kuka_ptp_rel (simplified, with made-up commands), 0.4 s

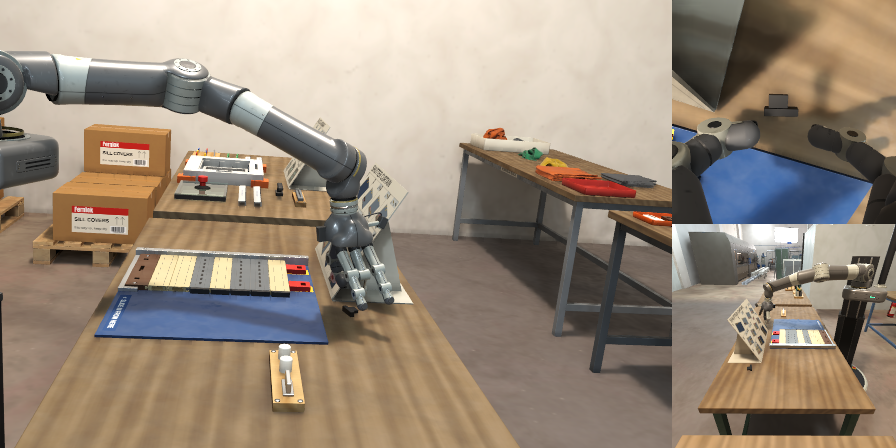R joints 36 86 -66 65 60 74 18, 357 -668 49, 5 -14 -99, -75 -66 5, 42, tips 0 -34 158, 30 124 157, 0 32 160, -30 124 157. Torso joints 908. Base. Camera -1060 -1020 541, 94 26 -23, 29 -95 9

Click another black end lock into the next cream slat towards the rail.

PTP_REL {A1 0.76, A2 2.83, A3 0.52, A4 -2.09, A5 2.19, A6 -1.71, A7 1.09}
GRIP(42.1)
SET_torso({t1 1.3})
